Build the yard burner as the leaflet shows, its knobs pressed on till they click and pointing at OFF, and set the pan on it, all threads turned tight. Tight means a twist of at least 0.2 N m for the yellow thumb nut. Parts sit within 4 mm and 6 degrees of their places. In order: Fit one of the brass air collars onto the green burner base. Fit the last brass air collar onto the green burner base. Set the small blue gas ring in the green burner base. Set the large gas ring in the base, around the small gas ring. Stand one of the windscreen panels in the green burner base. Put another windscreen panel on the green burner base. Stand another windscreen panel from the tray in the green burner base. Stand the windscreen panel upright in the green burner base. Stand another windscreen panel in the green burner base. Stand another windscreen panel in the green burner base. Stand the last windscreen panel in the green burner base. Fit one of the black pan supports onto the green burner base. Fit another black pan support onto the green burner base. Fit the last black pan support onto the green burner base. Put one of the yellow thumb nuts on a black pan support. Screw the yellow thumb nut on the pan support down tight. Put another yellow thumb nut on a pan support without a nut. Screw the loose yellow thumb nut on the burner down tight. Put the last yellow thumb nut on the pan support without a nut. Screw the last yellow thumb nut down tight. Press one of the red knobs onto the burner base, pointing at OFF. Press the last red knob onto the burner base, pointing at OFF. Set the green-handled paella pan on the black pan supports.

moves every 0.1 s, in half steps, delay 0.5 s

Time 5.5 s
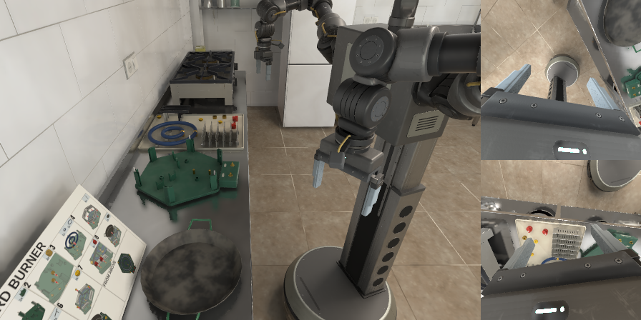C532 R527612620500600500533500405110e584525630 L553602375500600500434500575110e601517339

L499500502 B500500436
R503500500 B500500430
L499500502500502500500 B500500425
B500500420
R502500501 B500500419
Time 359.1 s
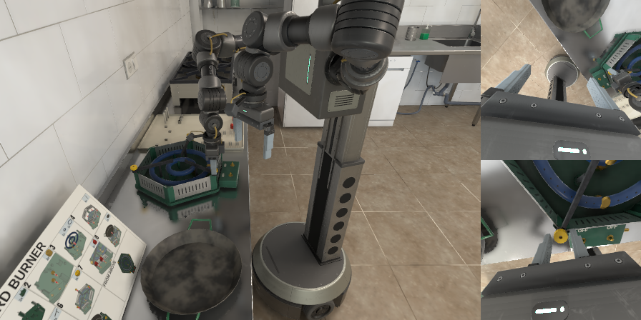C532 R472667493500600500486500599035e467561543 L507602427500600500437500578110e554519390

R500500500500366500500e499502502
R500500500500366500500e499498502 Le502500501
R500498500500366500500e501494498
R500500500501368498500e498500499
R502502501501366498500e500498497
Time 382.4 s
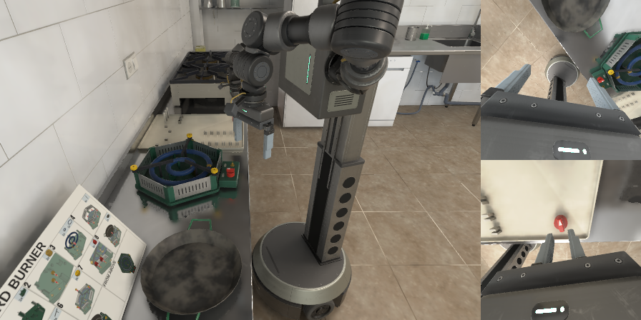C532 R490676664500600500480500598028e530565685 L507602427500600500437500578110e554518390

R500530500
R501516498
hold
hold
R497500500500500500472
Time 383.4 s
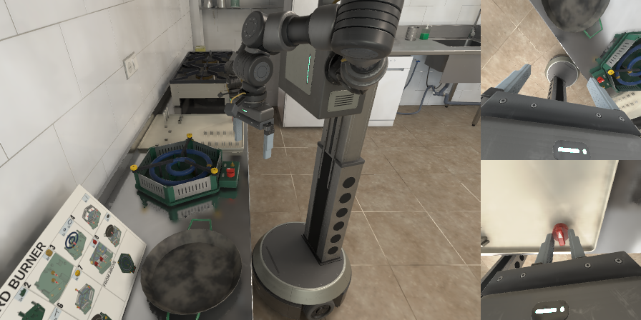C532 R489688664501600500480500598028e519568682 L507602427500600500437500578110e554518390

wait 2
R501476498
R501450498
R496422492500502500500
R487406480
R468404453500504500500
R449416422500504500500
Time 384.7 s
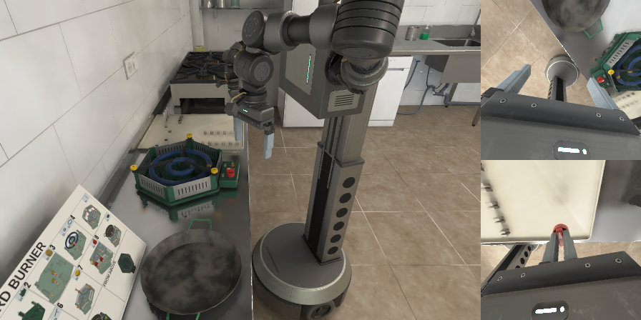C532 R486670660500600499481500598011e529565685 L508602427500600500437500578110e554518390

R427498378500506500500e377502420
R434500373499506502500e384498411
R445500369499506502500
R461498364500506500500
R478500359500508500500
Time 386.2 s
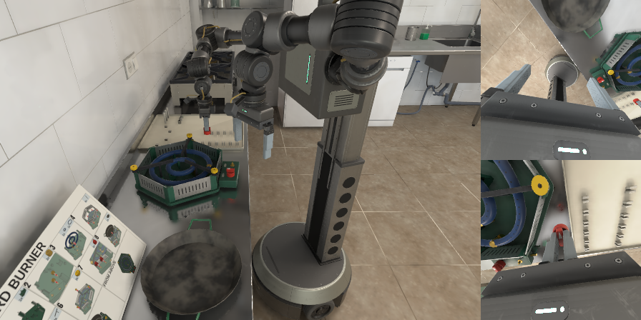C532 R459661568500600500497500600011e459567623 L507602427500600500437500578110e554518390

R568512416
R553520435
R536526457
R522526474
R511522489
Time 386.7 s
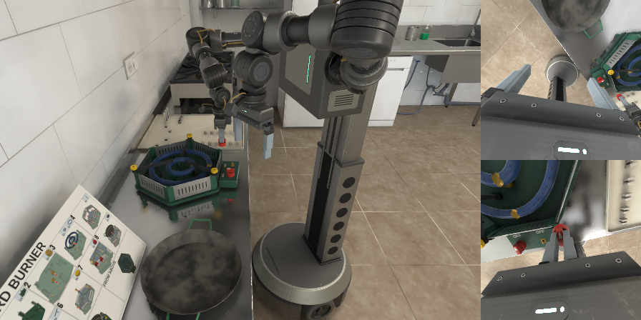C532 R480661541500600500505500600011e453566589 L507602427500600500437500578110e554519390

R505518494
R502512497
R501510498
R500506500
R500504500
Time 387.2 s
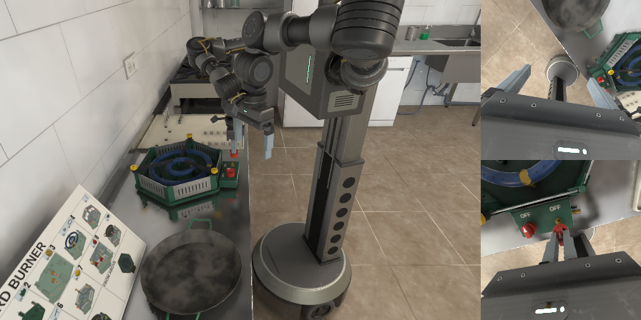C532 R492666526500600500507500600011e457572569 L507602427500600500437500578110e554519390

hold
hold
hold
R500500500501502498500
hold
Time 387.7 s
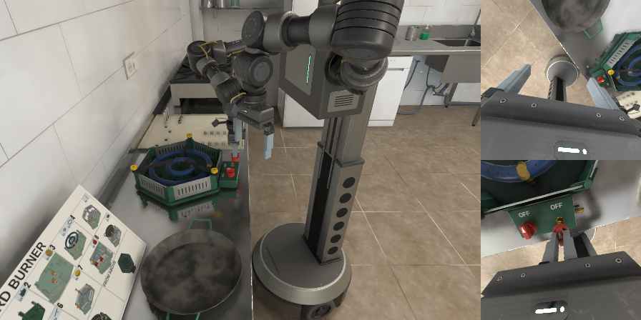C532 R492669525500600499507501600011e457575568 L507602427500600500437500578110e554519390

R500500500500500500500
hold
hold
R490506503
R480512503500500497500
R480516503
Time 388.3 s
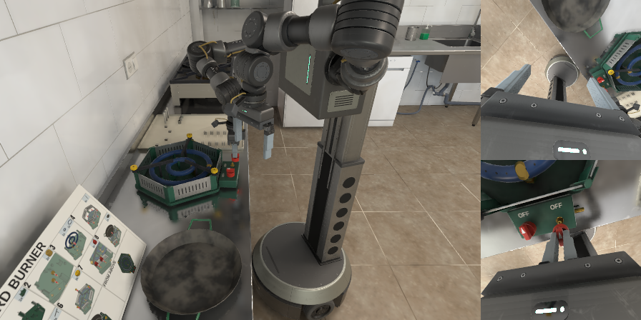C532 R492669525500600500508500600011e457575568 L507602427500600500437500578110e554519390

R489514501
R494510501
hold
hold
hold
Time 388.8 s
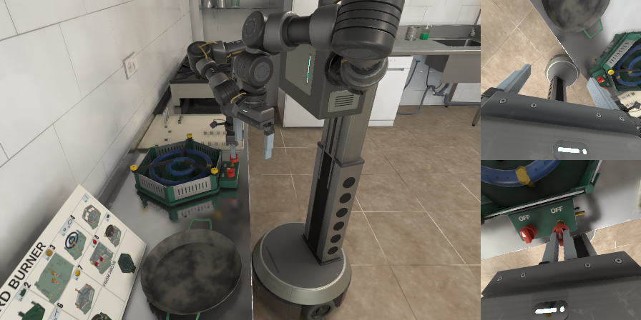C532 R490671525501600500507500600011e457576569 L508602427500600500437500578110e554519390

hold
hold
R502504501
R502508501
R500510500500498500500
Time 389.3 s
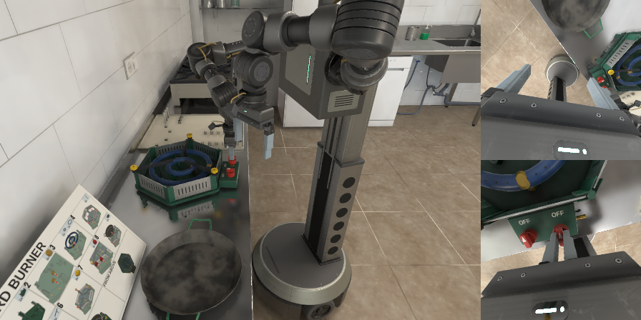C532 R489673525501600499507501600011e457577570 L507602427500600500437500578110e554519390

R500508500
R500508500
R500508500
R500508500
R500508500
R500510500
hold
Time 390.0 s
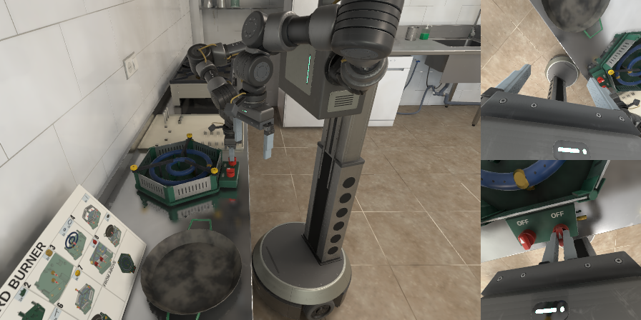C532 R489674526501600499506500600011e457579570 L507602427500600500437500578110e554519390

R500500500
hold
hold
hold
hold
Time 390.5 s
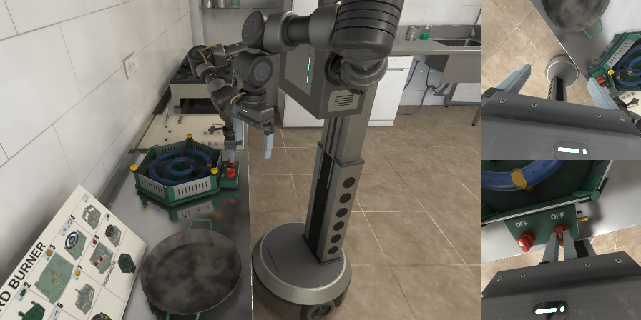C532 R489676525501600500507500600011e458580570 L507602427500600500437500578110e554519390

hold
R502504501
R502510501
R502514501
R500518500
R500524500
R500528500
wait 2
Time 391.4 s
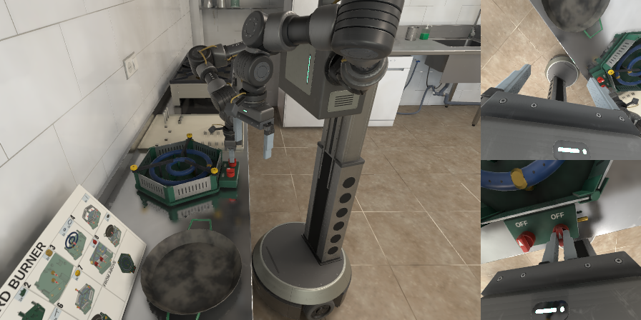C532 R489676525501600499507501600011e458580570 L508602427500600500437500578110e554519390

hold
R500520500
R500514500
R500508500
R500502500
R500500500
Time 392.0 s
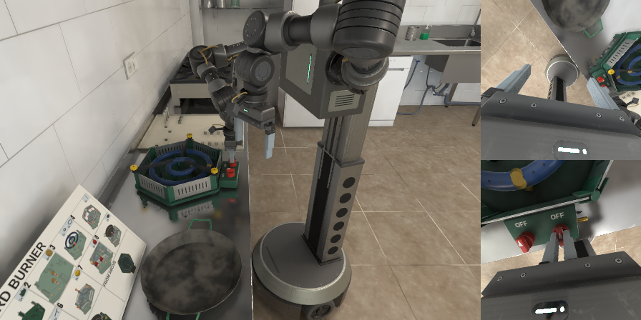C532 R489676526501600500506500600011e458580570 L508602428500600500437500578110e554519390

R500498500
hold
hold
hold
R500498500500500500513
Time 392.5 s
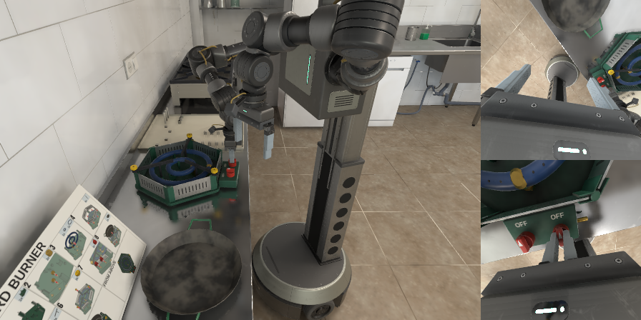C532 R489676526501600500506500600011e458580570 L507602427500600500437500578110e554519390

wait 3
R502490501
R502470501
R500456500
R500452500
R500464500
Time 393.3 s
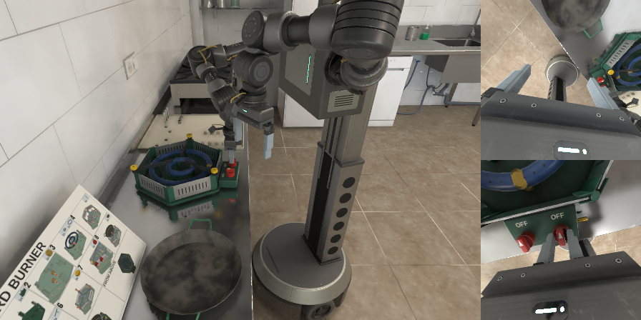C532 R489676525501600500507500600024e458580570 L507602427500600500437500578110e554519390

R500480500
hold
hold
hold
B500500502
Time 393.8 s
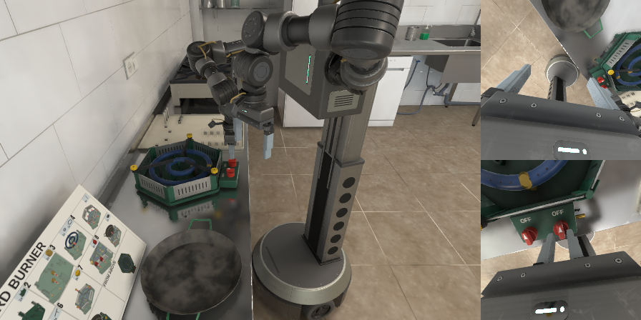C532 R489669526501600499507500600024e457575571 L507602427500600500437500578110e554519390

B500500509
B500500519
B500500529
R502500497 L502500497 B500500538
B500500546
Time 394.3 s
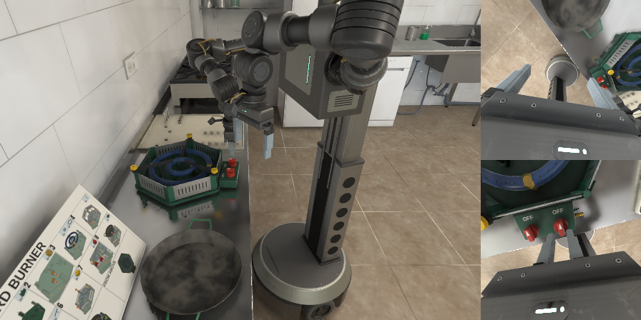C532 R489667526501600500506500600024e456573571 L507602427500600500437500578110e554519390

L504500498 B500500555
R501500498 B500500562
B500500568
B500500573
L503500500 B500500577
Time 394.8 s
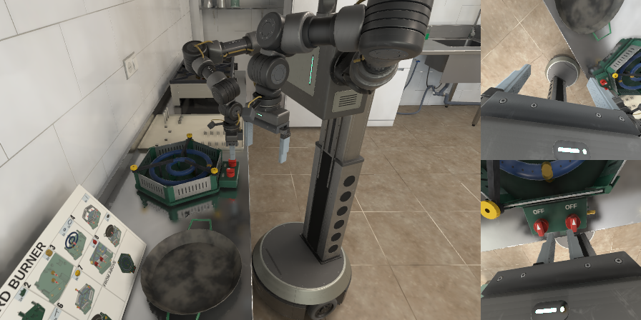C532 R490667516501600500497500600024e454573560 L518602420500600500430500571110e565519388

B500500580
B500500583
B500500583
B500500583
B500500580
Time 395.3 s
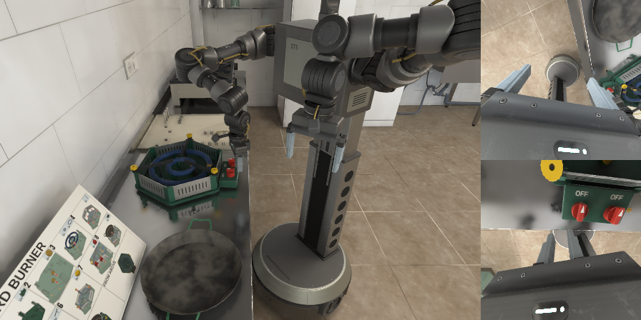C532 R498667494501600500473500596024e452573529 L548602408500600500415500552110e600519387

B500500578
B500500574
B500500568
B500500561
B500500554
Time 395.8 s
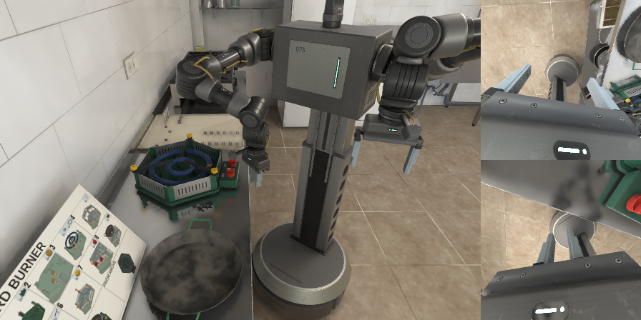C532 R514667470501600500445500584024e460573490 L588602403500600500403500524110e644519399

B500500547
L497498500 B500500538
B500500529
R497500500 L496500499 B500500519
B500500510
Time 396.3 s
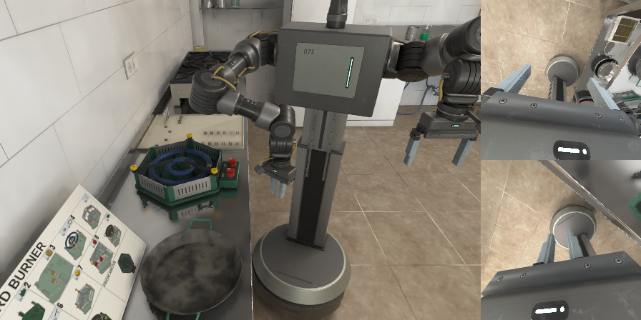C532 R533667454501600500426500567024e476573459 L622602408500600500400500499110e678519420

R496500502 L496500499
hold
hold
hold
hold
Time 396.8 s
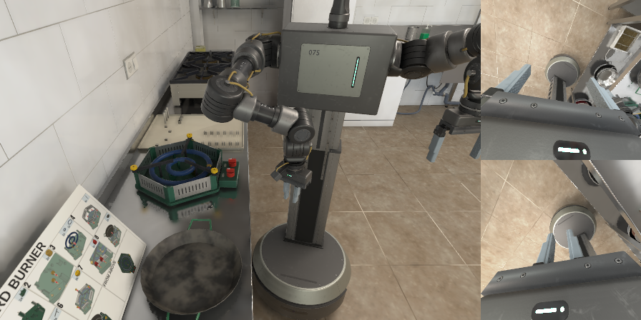C532 R542667449501600501419500558024e487573446 L636602413500600500401500487110e692519433

R487504485499508502500
R472508468499520504500
R462512458497538508500e496480499
R462512458494550511500e509478495
R463510456492562514500e512486494
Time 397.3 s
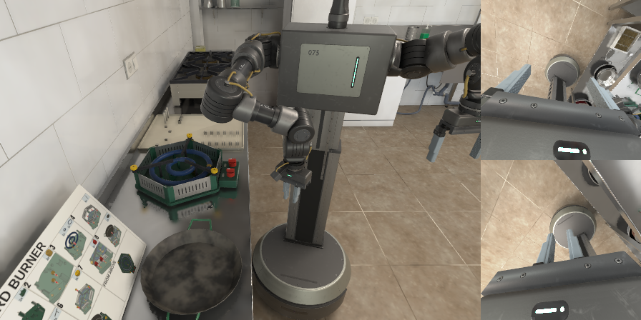C532 R542667449501600500418500558024e487573445 L635602413500600500401500487110e692519433

R461512455492570514500e510504497
R458512453489576514500e514498495
R457512454486576515500e525490491
R458510453482574514500e525490491
R460510454479574514500e519506495
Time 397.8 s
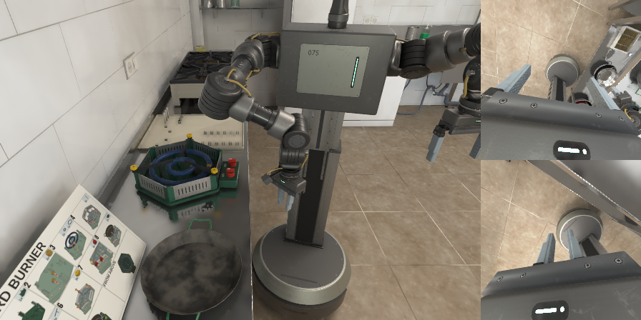C532 R535669441495600498437498578024e486571445 L635602413500600500401500487110e692519433

R460510457477574513500e519504495
R463510459477572513500e529500492
R463510459476572512500e525506494
R465508460473572512500e524516496
R464508462470572512500e520516497
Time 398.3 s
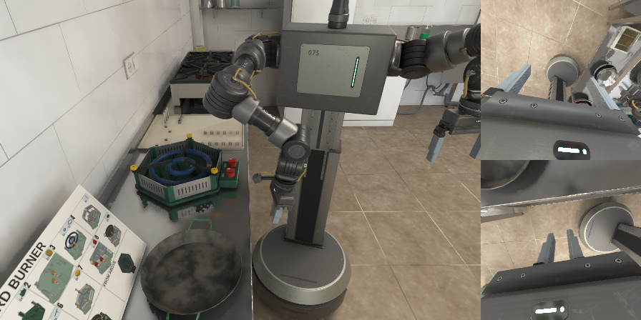C532 R525672430481598495495504600024e490570444 L635602413500600500401500487110e692519433

R466508466469570511500e533508493
R468506466467568510500e529508495
R470506467465564509500e525516497
R473506469468556508500
R470506470472546506500
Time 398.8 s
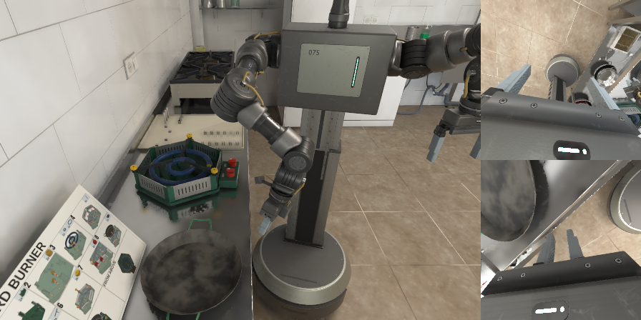C532 R516674420467594491552526582024e495572443 L635602413500600500401500487110e692519433

R472508468482532504500
R473508469489518501500
R478506473
R483504482499502502500
R490504487
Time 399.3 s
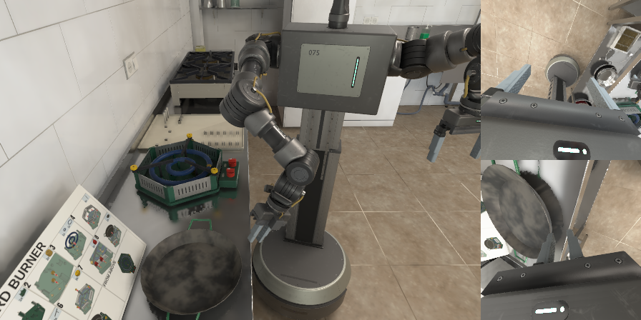C532 R509676411454588488581547535024e501575442 L636602413500600500401500487110e692519433

R495502491
R495502494
hold
hold
hold
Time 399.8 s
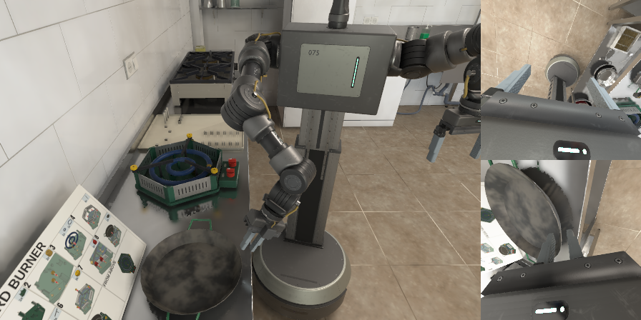C532 R503678405451587488584550522024e502578442 L635602413500600500401500487110e692519433

R488510503
R474520505498500499500
R465536503
R464546498
R468550496
R474544495
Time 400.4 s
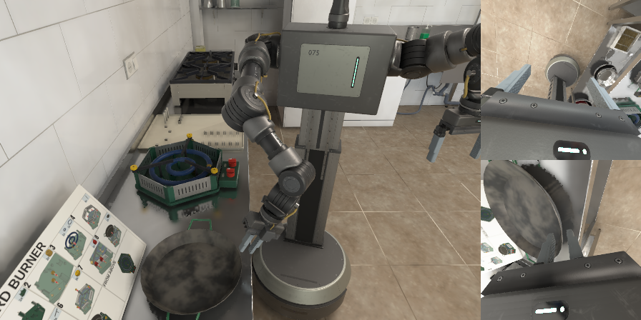C532 R503678404451587488584550522024e502579442 L635602413500600500401500487110e692519433

R484534495
R488524496e495524509
R493512500
hold
R499500502
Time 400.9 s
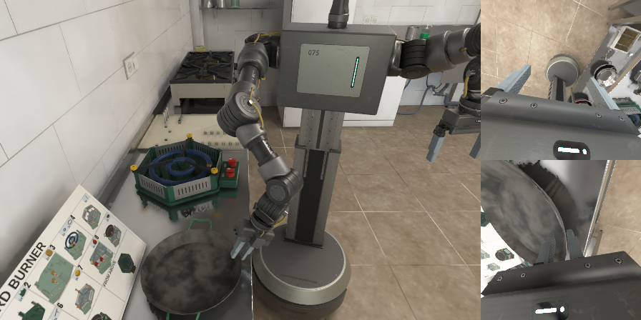C532 R495687404452587487584550522024e499585444 L635602413500600500401500487110e692519433

R502500501500500500476
hold
R500500500
hold
hold
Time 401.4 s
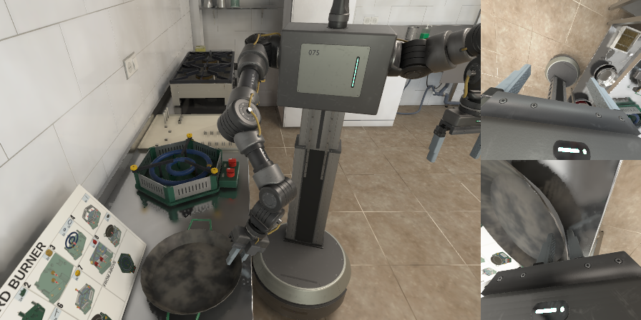C532 R492692403452587487584550522024e498590446 L635602413500600500401500487110e692519433

hold
hold
hold
hold
hold
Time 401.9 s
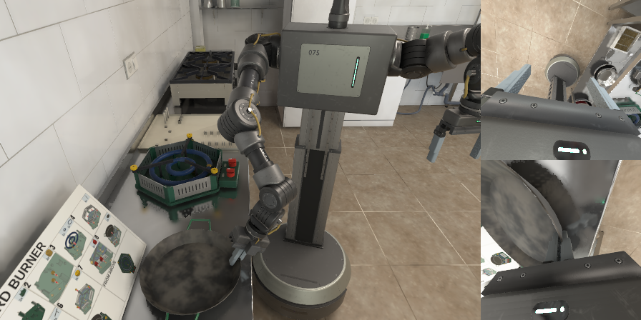C532 R493692403452587487584550522003e498590446 L636602413500600500401500487110e692519433

R502498501
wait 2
R502484501
R502468501
R502450504
R504436508
R514422524
R528418536e492446491
R538418552e505426486
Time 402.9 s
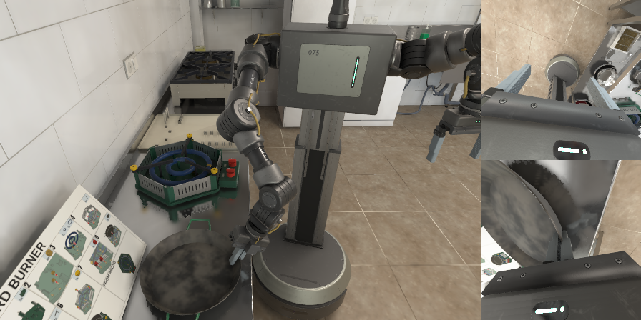C532 R493691403453587487585549522003e498589446 L635602413500600500401500487110e692519433

R542422560498498506500e526414482
R540426563e539406482
R538432559e541422486 Le498500499
R531444552e546438490
R527452544e543446493
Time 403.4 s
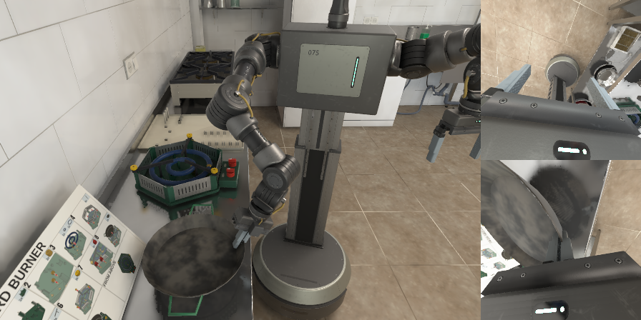C532 R497676408454588488585547522003e491578444 L635602413500600500401500487110e692519433

R520462533e539460495
R515470527e528476496
R511476516e528482496
R509482512e528482496
R505488509e535480497
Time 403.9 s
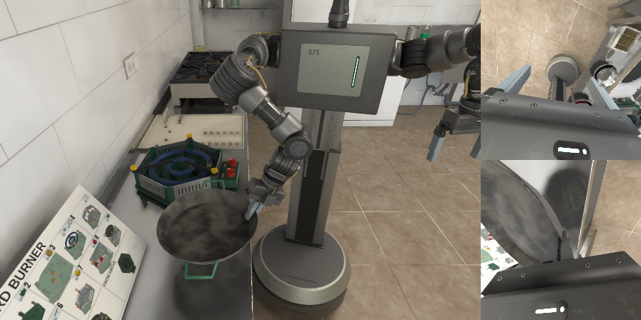C532 R506660422454588487585547522003e496559442 L635602413500600500401500487110e692519433

R502488507498500509500e535482497
R502490504497500510500e531490496
R502492504e521498496
R500494503497500510500e518498496
R499496502498500509500
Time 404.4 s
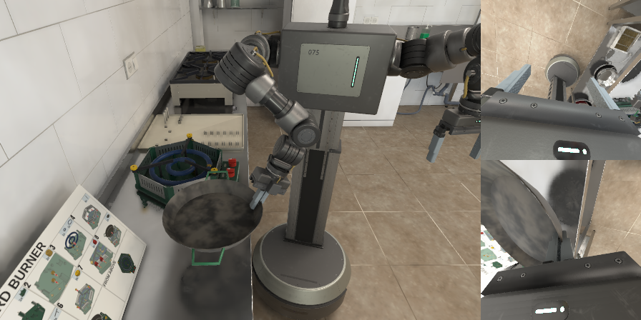C532 R509655427455588487585547522003e500552442 L635602413500600500401500487110e692519433

hold
hold
hold
B500500498
B500500491
